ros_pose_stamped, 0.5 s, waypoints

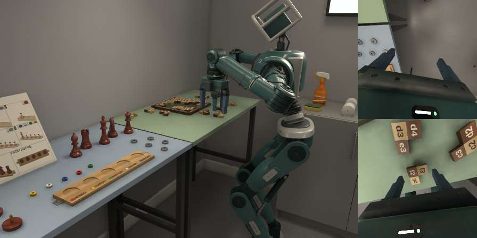R 346 -126 853, 0 0 -100, -32 -95 0, 74. L 266 439 1013, 0 1 -100, -86 50 0, 110. Base. Camera 23 1690 1373, 28 -91 -31, -95 -30 2
right_pose: {position: {x: 0.3461, y: -0.1256, z: 0.8528}, orientation: {x: -0.987, y: 0.162, z: 0.001, w: 0.001}}
right_gripper: {position: 0.0735}
left_pose: {position: {x: 0.2656, y: 0.4386, z: 1.0127}, orientation: {x: -0.499, y: 0.867, z: 0.003, w: 0.001}}
left_gripper: {position: 0.1100}
base: {forward: 0.0000, left: 0.0000, turn_left: 0.000}

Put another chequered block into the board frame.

right_pose: {position: {x: 0.3457, y: -0.1261, z: 0.8242}, orientation: {x: -0.987, y: 0.162, z: 0.001, w: 0.001}}
left_pose: {position: {x: 0.2656, y: 0.4386, z: 1.0128}, orientation: {x: -0.499, y: 0.867, z: 0.003, w: 0.001}}
base: {forward: 0.0002, left: 0.0000, turn_left: 0.000}
